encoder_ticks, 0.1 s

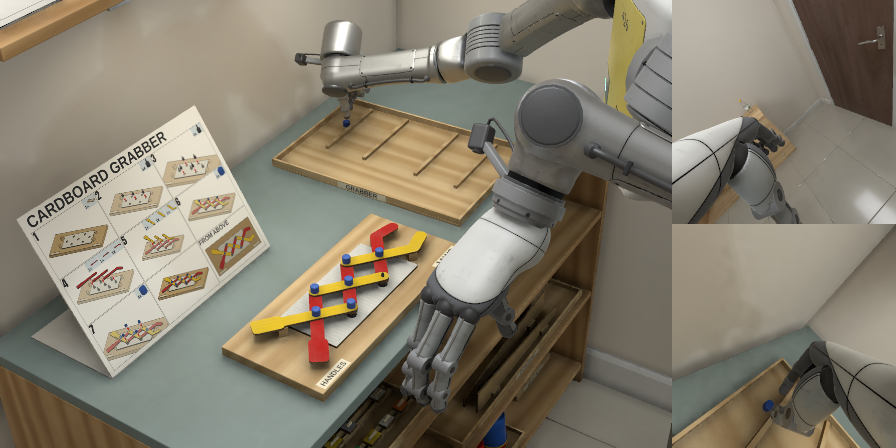R joints 26 38 -5 44 1 -72 92, 557 -728 47, 0 0 -100, -13 -99 0, 8, tips 16 33 133, 17 67 135, 7 47 80, -11 43 71. L joints 120 137 -102 137 -108 91 -111, 327 506 480, 0 0 -100, -64 -76 1, 104, tips 9 10 133, 25 -112 135, 6 -113 135, -11 -113 131. Torso joints 913. Base. Camera 345 1254 1159, 10 -81 -58, -99 -10 -4
2339,2475,1989,2544,2057,1232,3095,8,16,33,133,17,67,135,7,47,80,-11,43,71,3408,3607,892,3605,824,3089,781,104,9,10,133,25,-112,135,6,-113,135,-11,-113,131,913,0,0,2048

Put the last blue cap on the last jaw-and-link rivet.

2344,2473,1985,2527,2057,1243,3096,6,16,35,133,17,65,135,7,47,79,-11,44,71,3408,3608,893,3606,824,3089,781,104,9,10,133,25,-112,135,6,-113,135,-11,-113,131,913,0,0,2048
